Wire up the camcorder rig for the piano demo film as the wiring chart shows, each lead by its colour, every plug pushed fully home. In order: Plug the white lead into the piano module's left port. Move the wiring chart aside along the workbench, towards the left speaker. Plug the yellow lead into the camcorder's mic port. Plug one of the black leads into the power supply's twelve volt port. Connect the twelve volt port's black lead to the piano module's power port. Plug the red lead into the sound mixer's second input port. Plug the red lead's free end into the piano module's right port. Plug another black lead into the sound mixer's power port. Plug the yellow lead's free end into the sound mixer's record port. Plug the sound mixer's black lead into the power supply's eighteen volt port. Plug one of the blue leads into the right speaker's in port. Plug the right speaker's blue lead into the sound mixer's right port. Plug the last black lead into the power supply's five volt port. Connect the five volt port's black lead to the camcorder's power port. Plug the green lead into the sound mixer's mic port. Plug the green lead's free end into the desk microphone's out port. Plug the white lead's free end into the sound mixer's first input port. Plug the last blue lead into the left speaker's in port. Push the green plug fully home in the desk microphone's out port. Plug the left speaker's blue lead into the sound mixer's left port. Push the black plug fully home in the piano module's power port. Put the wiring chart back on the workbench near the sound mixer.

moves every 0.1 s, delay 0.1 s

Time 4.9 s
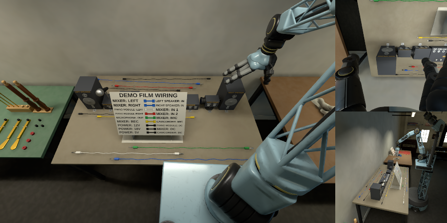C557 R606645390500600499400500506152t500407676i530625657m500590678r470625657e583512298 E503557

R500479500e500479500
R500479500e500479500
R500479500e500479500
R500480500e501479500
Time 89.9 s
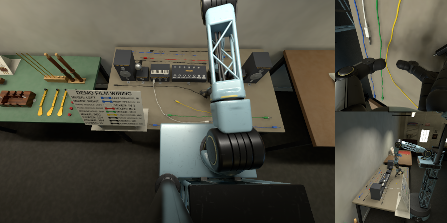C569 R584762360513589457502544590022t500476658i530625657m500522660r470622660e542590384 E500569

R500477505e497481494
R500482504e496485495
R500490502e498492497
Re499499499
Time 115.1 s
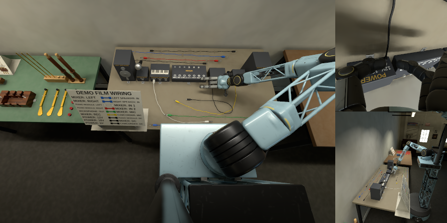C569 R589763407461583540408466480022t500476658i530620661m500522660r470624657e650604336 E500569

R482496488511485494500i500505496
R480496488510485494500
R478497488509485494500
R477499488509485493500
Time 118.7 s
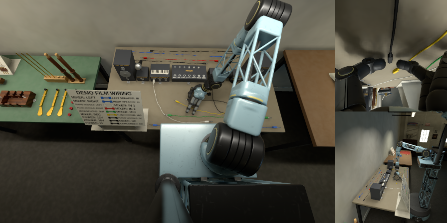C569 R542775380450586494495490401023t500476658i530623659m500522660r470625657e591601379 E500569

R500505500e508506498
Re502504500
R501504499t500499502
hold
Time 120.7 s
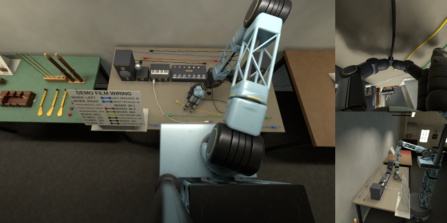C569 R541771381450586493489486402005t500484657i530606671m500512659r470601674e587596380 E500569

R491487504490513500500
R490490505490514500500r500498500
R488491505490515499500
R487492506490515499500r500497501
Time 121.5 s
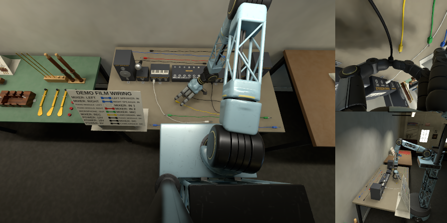C569 R532762385448585491450461423005t500484657i530607671m500512659r470595676e568588382 E500569

R482496509494517499500
R481497510495517499500
R481497510496517499500
R480498510497517500500
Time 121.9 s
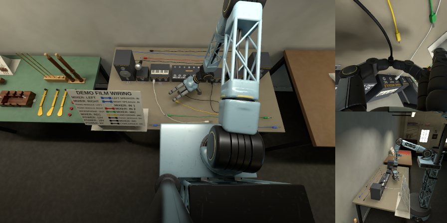C569 R523760390448585497430455445005t500484657i530607671m500512659r470595676e563586382 E500569

R482499510499516500500
R483500510500515501500
R484500508501513501500
R484501507502512501500
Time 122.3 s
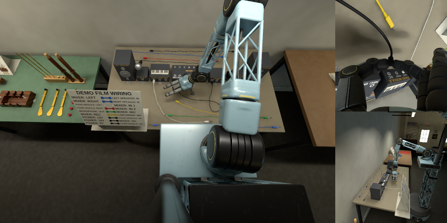C569 R515760394448585507419453464005t500484657i530607671m500512659r470595676e564587382 E500569

R484502507502512501500
R484502508503512502500
R483503508504513503500
R482504508505514503500
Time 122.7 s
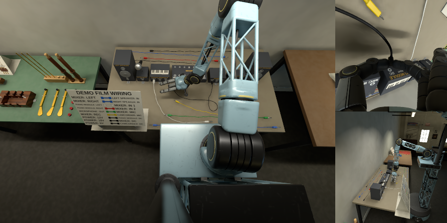C569 R508760398448583519415452478005t500484657i530607671m500512659r470595676e557589384 E500569

R481507509505514503500
R480509510506514504500
R482513511507514505500
R485516511507514505500
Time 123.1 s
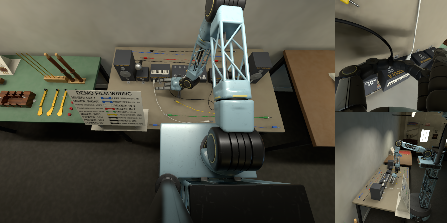C569 R499764402449579535415449492005t500484657i530607671m500512659r470595676e546596386 E500569

R489517509506511505500
R493516507505508504500
R497511506504505503500
R498507503503503502500
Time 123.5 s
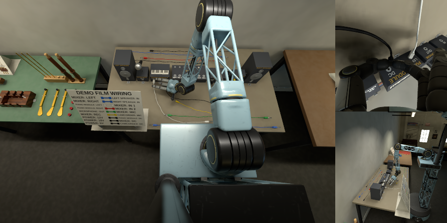C569 R495771407451573548418443501005t500484657i530607671m500512659r470595676e542607387 E500569

Rt500516489m500475482r500499501
Rt500513492i500498501m500479487r500496502
Rt500510494i500497502m500484490r500494502
Rt500508495m500487492r500497501
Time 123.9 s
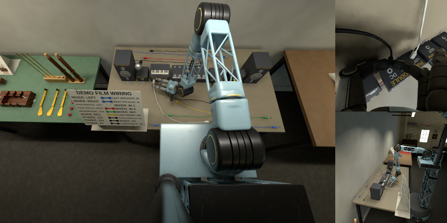C569 R495772407451571550418442501005t500484657i530606672m500512659r470593677e542609388 E500569

Rr500500499
Ri500502499r500503499
hold
hold
R500500503
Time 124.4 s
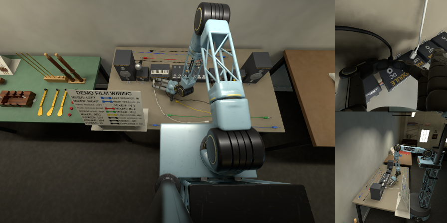C569 R495772407451571550418442501005t500484657i530606672m500512659r470593677e542609388 E500569

R500500506500500502500r500501499
R501500509500500504500
R501500512501500505500
R501499513501499505500
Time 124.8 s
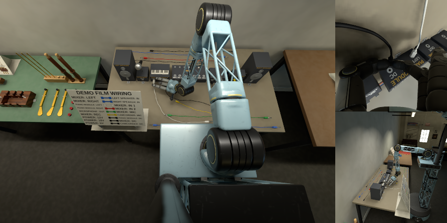C569 R495772410448569551420440501005t500484657i530606672m500512659r470594676e546611388 E500569

R501500512501499505500
R501500511t500509495i500502498m500486491
R501500509500500502500t500508495m500487492
R500499509e509501500
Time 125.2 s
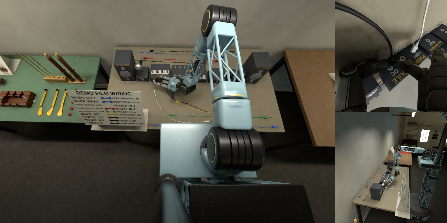C569 R495772415444565551424435500005t500484657i530604673m500512659r470594676e551612388 E500569

R501500508e507501500
R501500508t500508496
R500500507t500510495m500484491
Rt500511494m500481489
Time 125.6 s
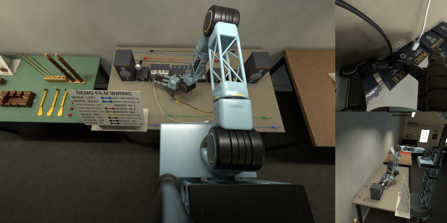C569 R495772418444565551424435500005t500484657i530602674m500512659r470594676e553613388 E500569

Rt500513492m500479486
R500500505t500515491m500476484
Rt500517490m500474482
Rt500517489m500473481
R500500507
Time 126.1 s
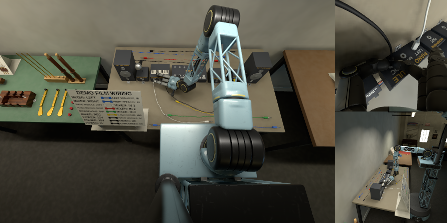C569 R495772418444565551424435500005t500484657i530602674m500512659r470594676e553613388 E500569

R499501509
R499501510
hold
hold
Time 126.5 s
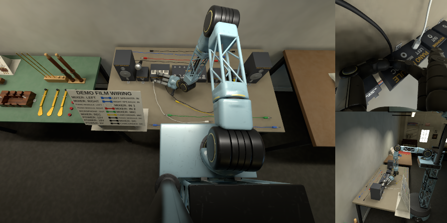C569 R495772419444565551424435500005t500484657i530602674m500513659r470594676e553613388 E500569

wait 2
R500500504
R500500502t500513492i500505497m500478486
Rt500505498i500502499m500492496
Rt500499500i500501500m500499500
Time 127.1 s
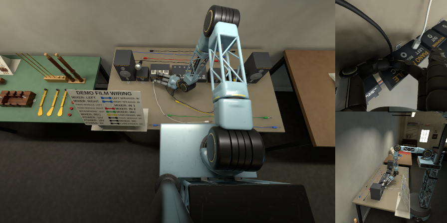C569 R495772419444565551424435500005t500484657i530603674m500513659r470594676e553613388 E500569

Ri500499500m500501500
Rt500499500
Rt500499500i500497502m500501500
Rt500496500i500501500m500503500r500506498
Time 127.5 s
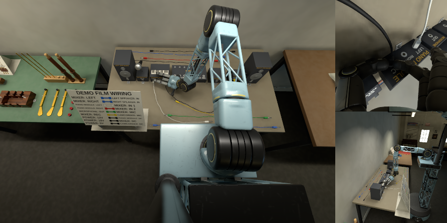C569 R495772420444565551424435500008t500483657i530601674m500514659r470594676e553613388 E500569

Rt500494500i500502499m500505500
Rt500494500i500505497r500504498
Rt500494501m500502500
R501501499
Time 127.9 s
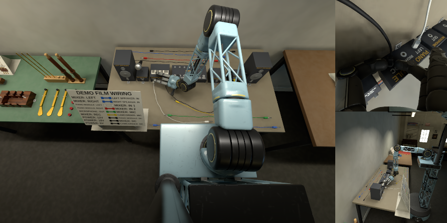C569 R495771420444565551424435500015t500480656i530605673m500519659r470599674e553613388 E500569

R502499497t500495502
R503497494t500495502
R505493490
R507488486t500499501i500501499r500502499
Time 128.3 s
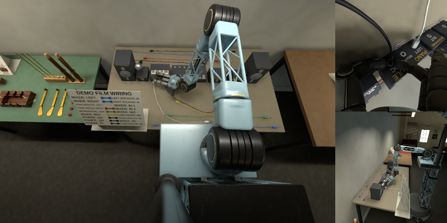C569 R496770417444565551424435500020t500475657i530606672m500519659r470600674e554611388 E500569

R510484484t500502500i500509494r500513493
R513481486t500503500i500512491m500501501r500516491
R517477491i500510493r500516489
R521473498i500513490r500512491
